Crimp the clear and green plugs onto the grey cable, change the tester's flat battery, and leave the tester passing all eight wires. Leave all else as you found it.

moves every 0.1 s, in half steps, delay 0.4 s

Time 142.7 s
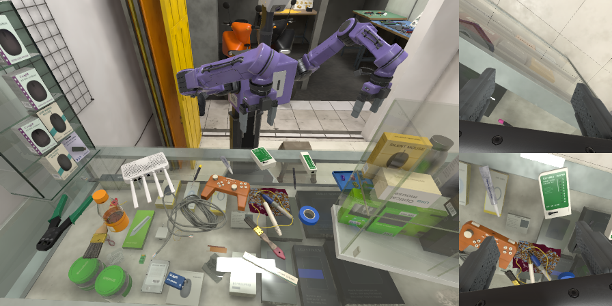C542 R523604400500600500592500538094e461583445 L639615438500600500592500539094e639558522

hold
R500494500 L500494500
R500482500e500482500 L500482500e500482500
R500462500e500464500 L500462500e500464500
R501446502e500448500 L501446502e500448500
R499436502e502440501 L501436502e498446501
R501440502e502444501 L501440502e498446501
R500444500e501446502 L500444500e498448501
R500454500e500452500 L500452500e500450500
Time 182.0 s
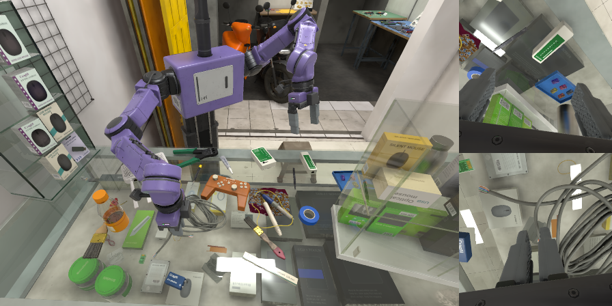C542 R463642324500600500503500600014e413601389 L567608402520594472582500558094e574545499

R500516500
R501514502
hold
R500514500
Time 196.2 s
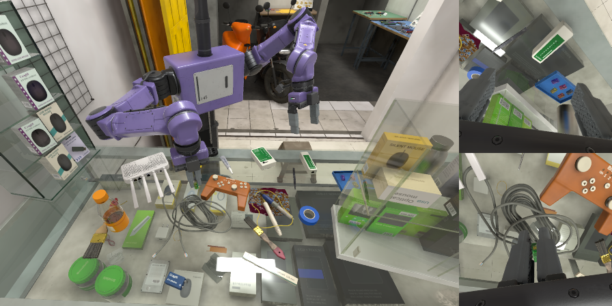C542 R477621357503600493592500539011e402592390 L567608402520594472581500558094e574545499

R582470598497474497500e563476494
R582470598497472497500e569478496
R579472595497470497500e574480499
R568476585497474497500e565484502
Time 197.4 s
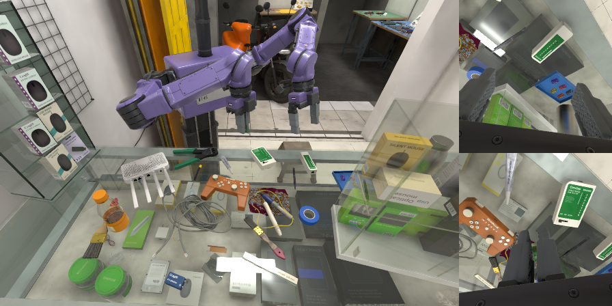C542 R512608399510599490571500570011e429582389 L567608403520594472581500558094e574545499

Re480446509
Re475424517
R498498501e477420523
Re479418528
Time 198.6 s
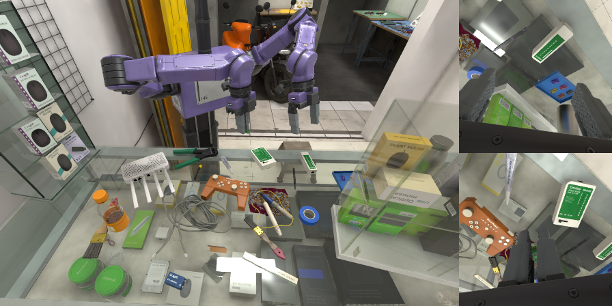C542 R512608399510599490571500570011e423556398 L567608402520594472581500558094e574545499

hold
B500500499
B500500494
B500500483
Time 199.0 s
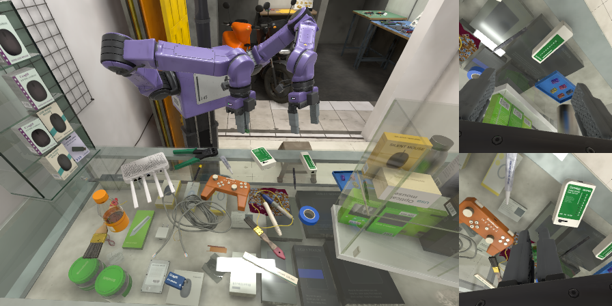C542 R512608399510599490571500570011e422546405 L567608403520594472582500558094e574545499

B500500470
R497500497 L495500497 B500500459
R495500495 B500500449
R495500497 B500500440
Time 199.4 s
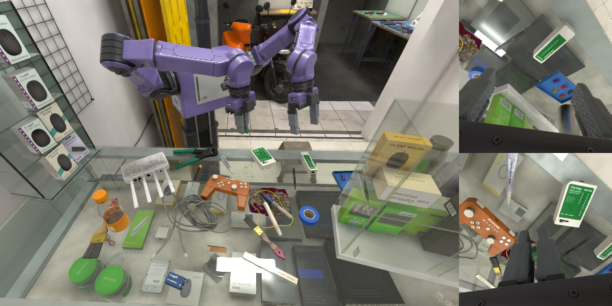C542 R510608398510599490572500569011e421546406 L565608401519594471583500556094e574545497

B500500433
L498498501 B500500427
R499498502 B500500423
B500500420
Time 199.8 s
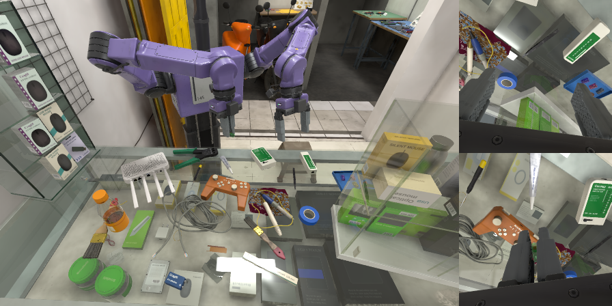C542 R496608393509599489580500560011e411546411 L551608389516594469589500546094e572545487

B500500419
R498500501 L498500501 B500500419
B500500421
B500500425
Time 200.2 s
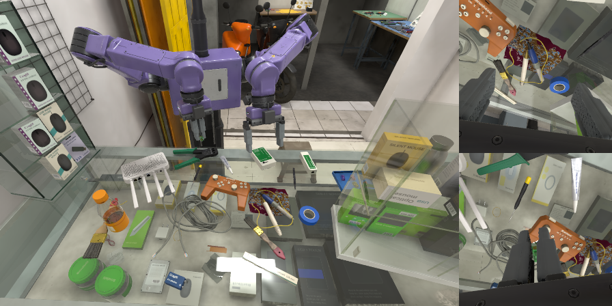C542 R467608390506599487592500539011e387546429 L520608372508594467597500523094e562545459

B500500432
B500500440
B500500448
R504500499 L504500501 B500500458
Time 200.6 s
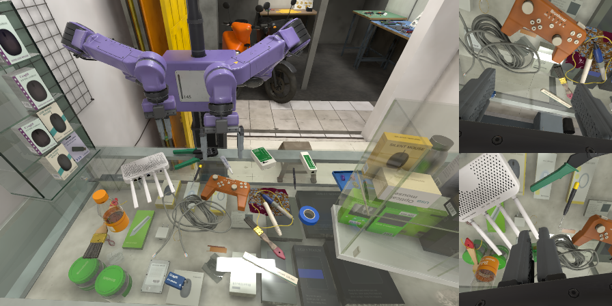C542 R443608392503599486598500519011e374546444 L491608364501594466600500503094e552545443

B500500469
B500500480
L504500499
R504498499 L506500498
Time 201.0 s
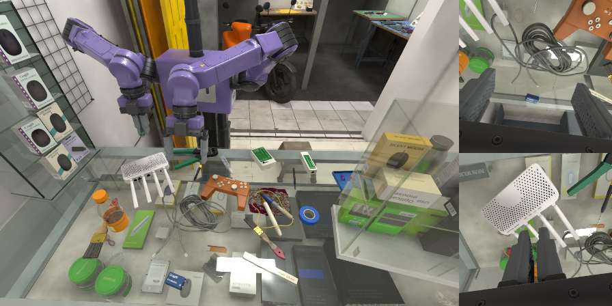C542 R422608398500599486600500501011e363546464 L464608361495594466599500485094e537545426

hold
hold
hold
hold
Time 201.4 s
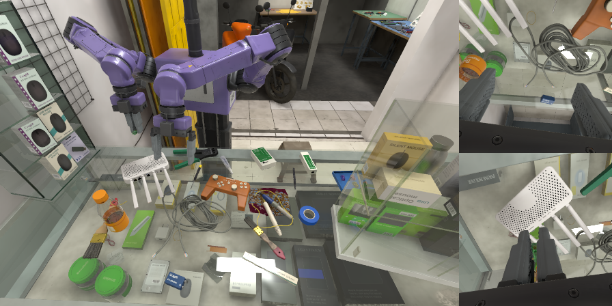C542 R418608399500599486600500497011e361546468 L459608362493594466598500481094e534545423

L503506487492522486500
L509512471485544473500
L514520459478560462500
L514522453477564459500e495522481
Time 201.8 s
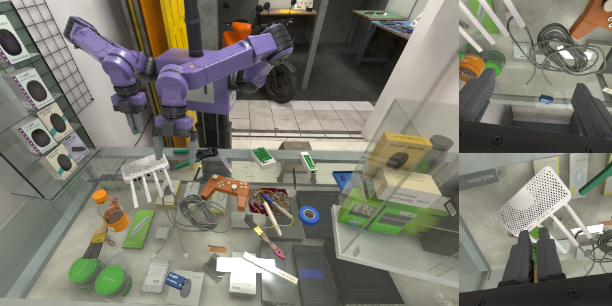C542 R419608399500599486600500498011e362546468 L460608361493594466598500481094e534545423

L515524448478564454500e494526477
L516526444481564451500
L516530442483564451500
L517532440485564450500
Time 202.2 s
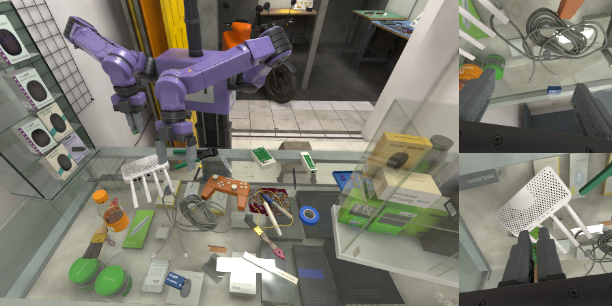C542 R419608399500599486600500498011e362546468 L461610356499591459589482457094e533546422

L517534438484562448500
L519534437486562448500e491536475
L517538438488560445500e490538476
L517538440490560445500e494540477
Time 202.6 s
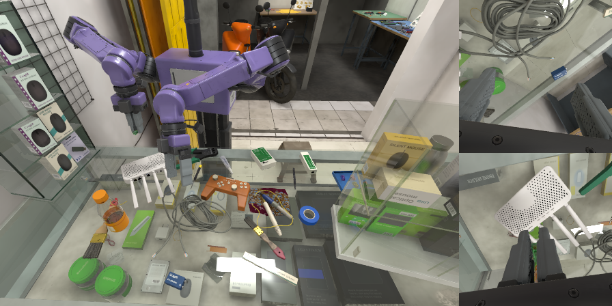C542 R419608399500599486600500498011e362546468 L464615346506585448555453431094e532551418

L516538442490560445500
L515536446491558442500
L513536449491558442500
L511534454491558442500
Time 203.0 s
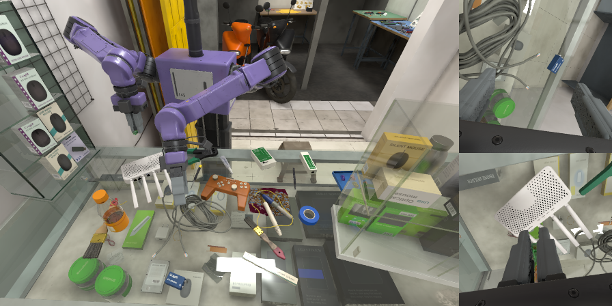C542 R419608399500599486600500498011e362546468 L467622335511578438508437423094e530557413

L510534458492556440500e491526488
L509534464493554442500e495526489
L507538471496542452500
L507542478497530466500
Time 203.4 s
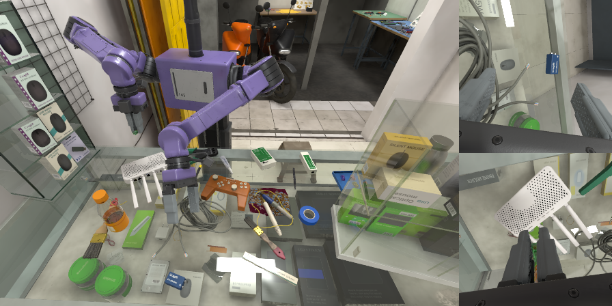C542 R419608399500599486600500498011e362546468 L469628325513570430458440432094e528563410

L503530487497516482500
L500516494498508492500
hold
hold
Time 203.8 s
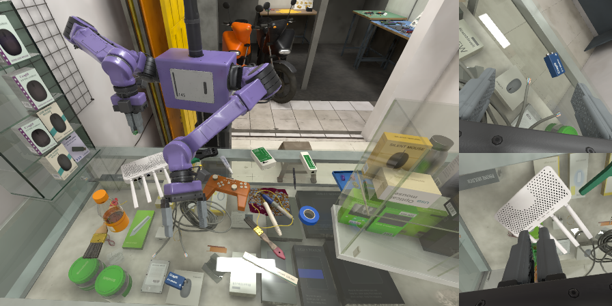C542 R419608399500599486600500498011e362546468 L471635319513563424422459453094e526567408

hold
L497504495507498488460
L491510490514496476460
L484514488518496466460
L482516488519496464463
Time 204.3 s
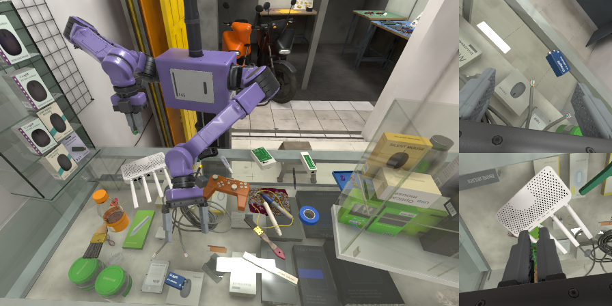C542 R419608399500599486600500498011e362546468 L471638317512562422417463458094e525569407

L483518490519496464500
L485522491519496468500
L490528494513498478500
L495534497
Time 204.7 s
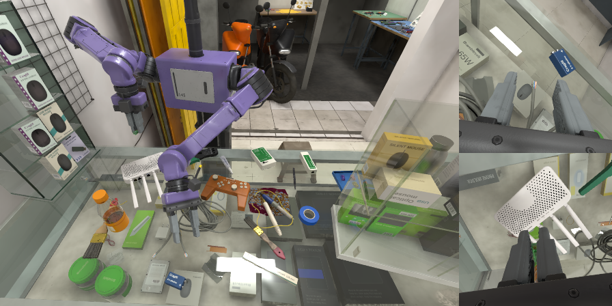C542 R419608399500599486600500498011e362546468 L470639316521565427415476454046e518572406

L499534498
L500530500
hold
L500508500
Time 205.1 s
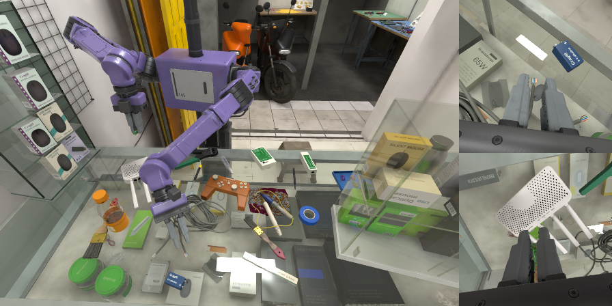C542 R419608399500599486600500498011e362546468 L467643314536567435413498451019e504580406

hold
hold
hold
L500506500502500499482
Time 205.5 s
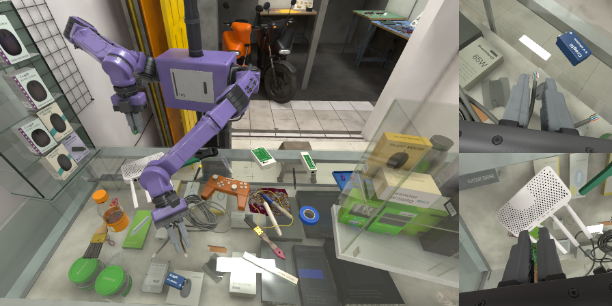C542 R419608399500599486600500498011e362546468 L467648314537567435413500451019e502583406

hold
hold
hold
L500506500501500502500
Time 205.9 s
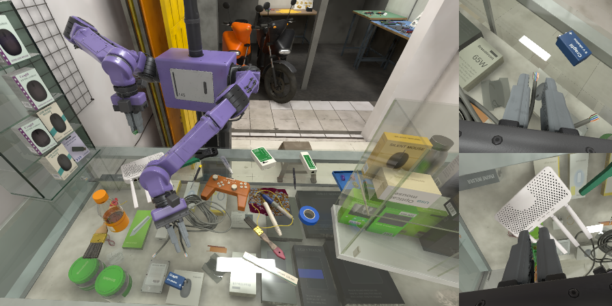C542 R419608399500599486600500498011e362546468 L467648314537566435413500451019e502583406

hold
hold
hold
R513506494502490483500 L499472504504498507500e520486497
R528514490505480464500 L498440507507496517500
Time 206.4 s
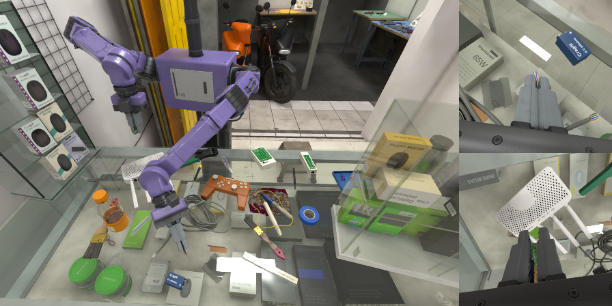C542 R419608399500599486600500498011e362546468 L467648314537566435413500451004e502584406

R540520487505474449500 L496422509511488532500
R544520486504472445500 L492436517516484545500
R548520485502472444500 L491448521522478552500
R553522482501472442500e464586474 L492454523524478554500
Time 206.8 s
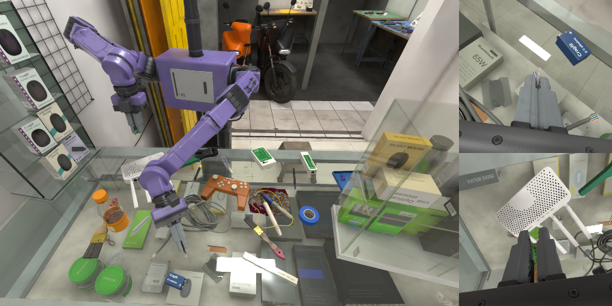C542 R419608399502599486600498499011e361546468 L467648314536567436413500451004e503583406

R556524477499472442500e471592470 L494456524526476551500
R557524475497474441500 L493460527530474550500
R556522471495476441500 L491460529531472548500
R556520471493478442500 L490462532533472545500
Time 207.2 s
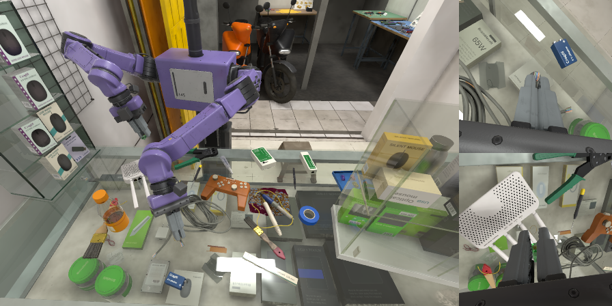C542 R428612396539592493591462517011e351562463 L465635317521582446422481441004e512574406

R556518469492478440500 L490462534534472543500
R556516469491480440500 L491466536538472542500
R553510465491482440500 L493466535539470539500e514512496
R549506464489482441500 L491468537541470537500
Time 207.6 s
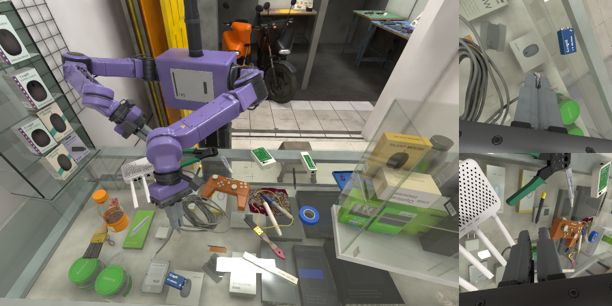C542 R437616392567575500571436530011e349574459 L464628322504592462438472427004e517573406

R542500464488484439500e548606469 L492470539544470534500
R535496462489488441500 L490472542546472533500
R528490457492492453500 L491474544547472531500
R521484455493494467500 L491474544549472528500
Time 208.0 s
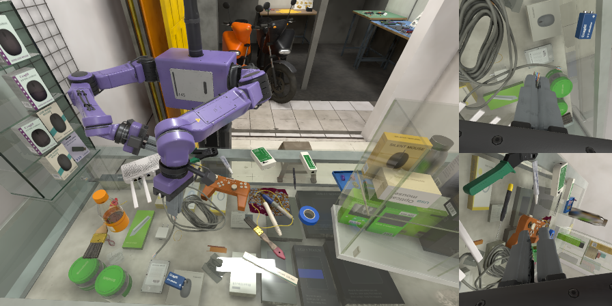C542 R447619386588546508539418541011e352591452 L462622328484597481459476412004e520572406

R514486467 L493476543552474526500
L493478543554476523500
L491480544555476521500
L489480544555478519500
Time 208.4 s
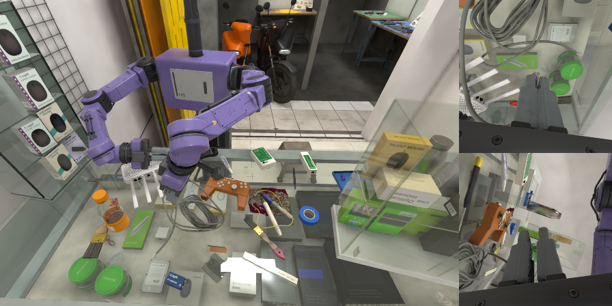C542 R454618379598513514505413549011e362608447 L460616335465594503479495402004e522574406

L491482544556480516500
L495484543558482516500
L497488542559484513500
L496486540561486511500
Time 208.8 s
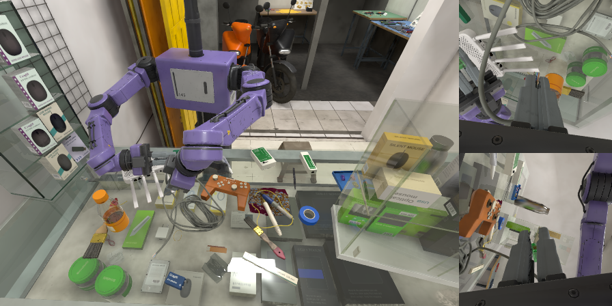C542 R456617375599506515498413550011e367609444 L459612342449582525494525403004e522577405

L496488540560488509500
L496490540558490508500
L497500544547494506500
L498506546532496504500
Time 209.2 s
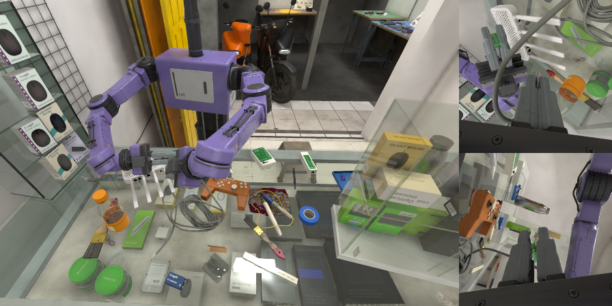C542 R455617375599507515498413550011e367609444 L458609350437564544501557418004e522581404

L499508535517498502500
hold
hold
hold
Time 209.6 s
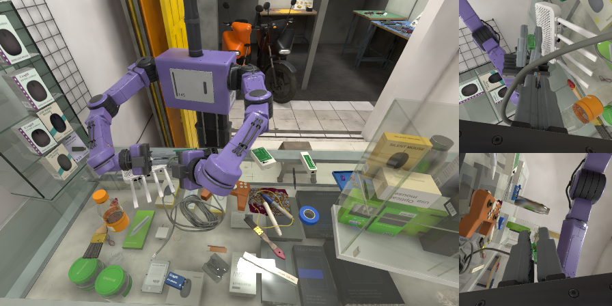C542 R455617375599507515498413550011e367609444 L457607357431543559503582443004e525586404

hold
hold
B492500500
B478500500
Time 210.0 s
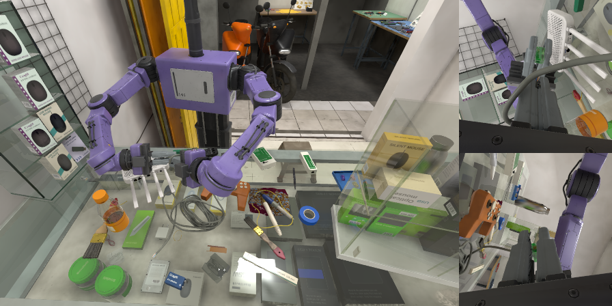C542 R456617375599507515498413550011e367609444 L457608362430538561503586449004e531587404

B462500500
B451500501
B446500501
B448500501
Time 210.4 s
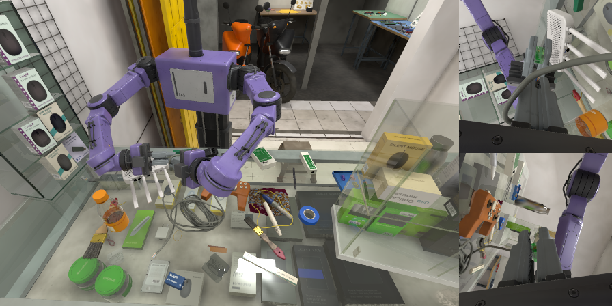C542 R456617376599507515498413550011e368609447 L457609362431538561503586450004e532587408

B457500501
B472500501
B489500500
hold
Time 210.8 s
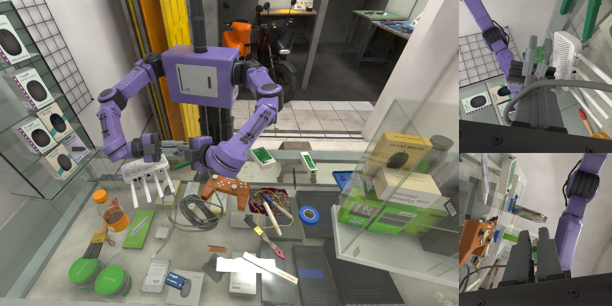C542 R461616397599507515498414550011e373609468 L463608384430538561503586449004e537587428

hold
hold
hold
hold
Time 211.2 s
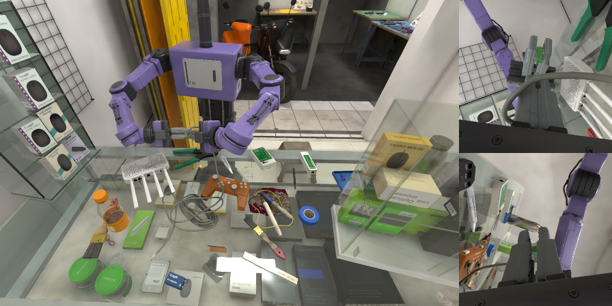C542 R464616408599507515498414550011e375609475 L465608394430538560503586449004e539587436

hold
hold
L499504504490500501500
L499504513477500500500
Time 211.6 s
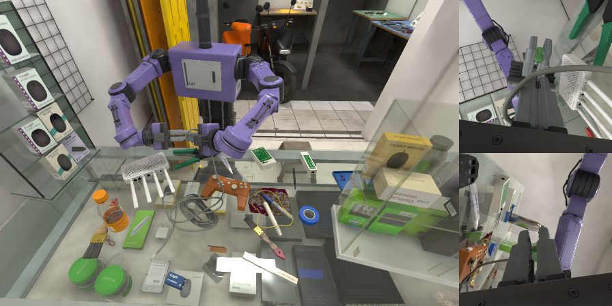C542 R463617406599507515498413550011e375609474 L465609393430538561503586449004e539587435

L501504518469500500500
L503504518469500500500
L501504512479500499500
hold
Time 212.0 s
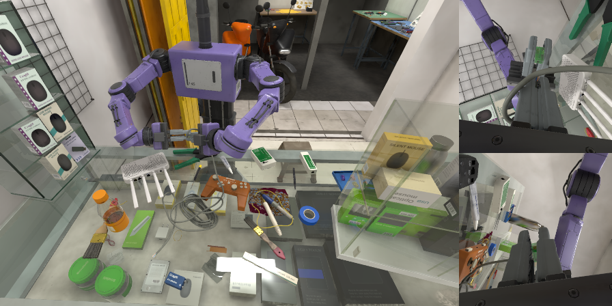C542 R463617406599507515498413550011e375609474 L465609393430539560503585448004e540587435

L499502502
L499502504
L500500508
L500496508502500499500
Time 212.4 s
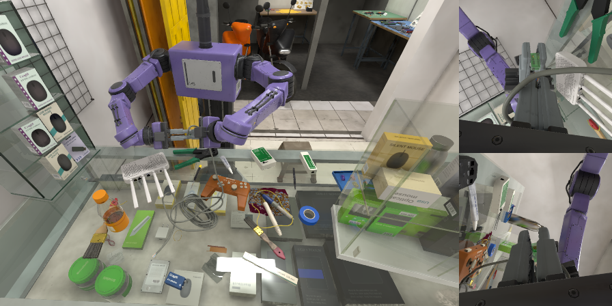C542 R464616406599507515498413550011e375609474 L465610396430549553503575434004e548583438

L499496504508500500500
L498500501515500502500
L498504499521500503500
L499504498523500502500
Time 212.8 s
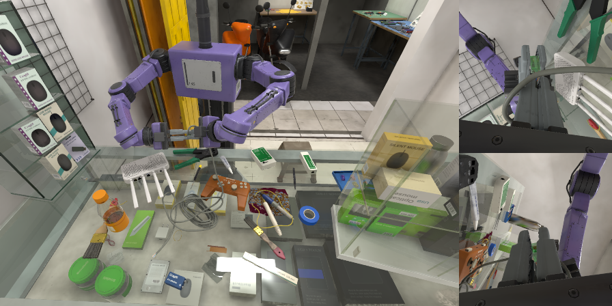C542 R463617406599507515498413550011e375609474 L465610396431550552503574433004e549583438

L502504499523500500500
L500504500521500501500
L501504502
L499506504506500500500
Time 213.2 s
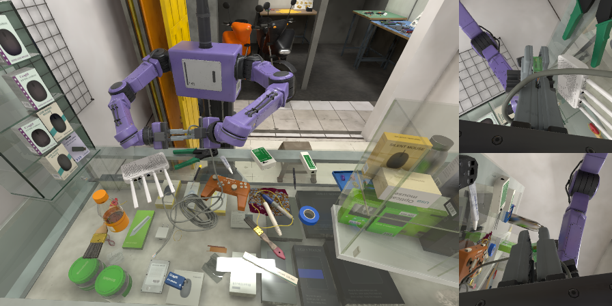C542 R463617406599507515498413550011e375609474 L465610397430545556502579439004e548584437

L500504506
L500506508
L500506508
L501506510
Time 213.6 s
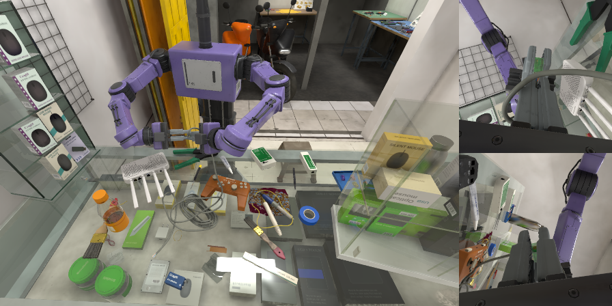C542 R463617406599507515498413550011e375609474 L465611397430537561502587450004e544587436

L499506511
L499506511
L499506511
L499506513
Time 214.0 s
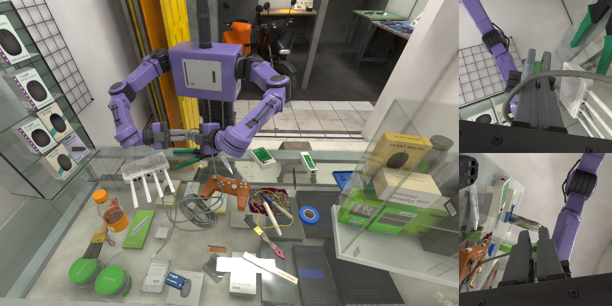C542 R464617406599507515498413550011e375609474 L465612398430537561502587450004e546587437

L501506510
L500504506
hold
hold
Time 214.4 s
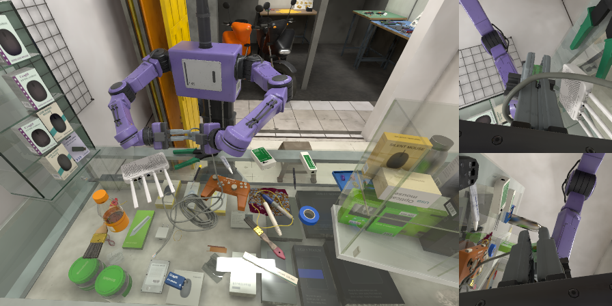C542 R464617406599507516498413550011e375609474 L465613399430536561502587450004e548587437

L500504506499504502500
L498506509499504504500
L499506511499500498500
L498504509502496491500
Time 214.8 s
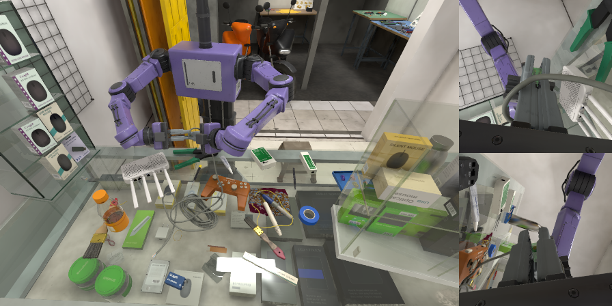C542 R464617406598507516498413550011e375609474 L465613400430536561502587450004e548587437

hold
L498502507500502500500
hold
hold
